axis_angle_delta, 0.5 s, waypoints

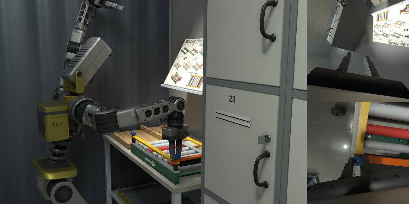R 281 -523 118, 0 0 -100, 97 26 0, 27. L 312 43 757, 40 -87 -28, 88 45 -13, 41. Camera -464 -1599 551, 51 85 -16, 86 -51 -1

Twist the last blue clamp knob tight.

right position: 0.1 0.0 0.0; rotation: 0.01 0.00 -1.00 45.7; gripper: 1.9
left position: 0.0 0.0 0.0; rotation: 0.08 0.14 0.99 0.1
